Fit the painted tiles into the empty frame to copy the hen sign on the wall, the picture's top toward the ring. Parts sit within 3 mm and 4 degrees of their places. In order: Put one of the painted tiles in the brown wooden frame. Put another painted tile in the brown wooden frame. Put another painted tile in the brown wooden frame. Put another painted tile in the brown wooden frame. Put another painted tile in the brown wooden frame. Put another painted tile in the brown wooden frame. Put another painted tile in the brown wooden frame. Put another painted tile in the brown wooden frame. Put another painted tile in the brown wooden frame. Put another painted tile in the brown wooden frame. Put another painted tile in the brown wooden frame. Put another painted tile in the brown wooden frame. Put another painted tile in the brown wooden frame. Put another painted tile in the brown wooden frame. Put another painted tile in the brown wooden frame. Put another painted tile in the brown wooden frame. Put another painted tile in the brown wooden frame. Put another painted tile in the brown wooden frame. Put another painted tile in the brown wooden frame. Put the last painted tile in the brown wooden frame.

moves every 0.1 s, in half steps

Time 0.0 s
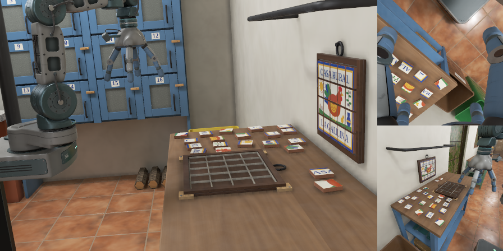C513 R450536605500600500500500600160t500407658i593500658m500593658r407500658e398480558

Rt500501500i499500500m500499500r501500500
R504504505t500512500i488500500m500488500r512500500e513504499
R507514517e524514505
R515530538t500511499i489500499m500489499r511500499e536528521
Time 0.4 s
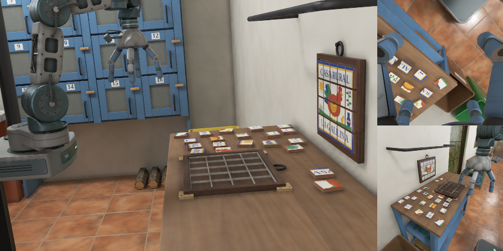C513 R451538607500600500500500600145t500418658i583500658m500583658r417500658e401482558

R525546565t500511499i490500499m500490499r510500499
R536558590t500512500i489500500m500489500r511500500
R542560606t500513500i488500500m500488500r512500500
R544556607t500513500i488500500m500488500r512500500
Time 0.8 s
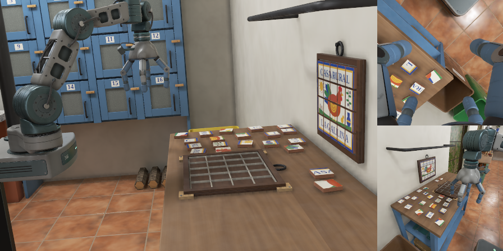C513 R459550627499600499500501600118t500433657i570500658m500570658r430500658e413492571

R539550597t500512500i488500500m500488500r512500500
R528536571t500512500i488500500m500488500r512500500
R519520546t500512500i488500500m500488500r512500500
R513508524t500512500i488500500m500488500r512500500
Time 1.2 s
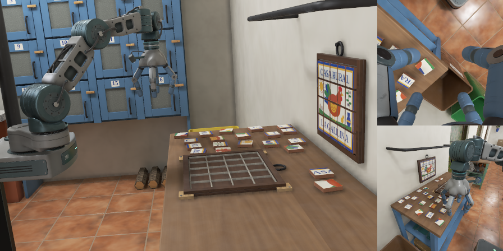C513 R464557640499600499500501600088t500449657i556500658m500556658r444500658e422500584

Rt500512500i488500500m500488500r512500500
Rt500512500i488500500m500488500r512500500
Rt500512500i488500500m500488500r512500500
Rt500512500i488500500m500487500r512500500
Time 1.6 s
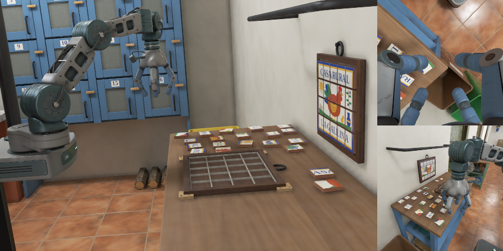C513 R465557641500600500500500600058t500464658i541500658m500541658r459500658e423501585

Rt500505500i487500500m500487500r513500500 B501500500
Rt500504500i494500500m500494500r506500500 B507500501
R500500500i494500500m500495500r506500500 B519500501
Rt500506498i493500497m500492497r507500497 B532500502
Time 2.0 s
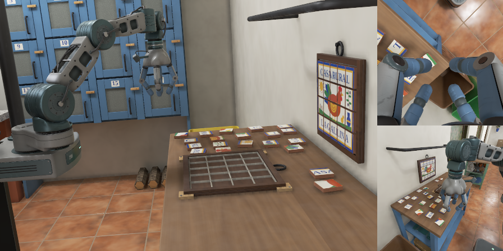C513 R470557641500600500500500600043t500470657i532500658m500532658r468500658e427501585

Rt500501500i498500500m500498500r502500500 B544500503
B552500504
Rt500498501i501500501m500502501r499500501 B557500504
B559500505
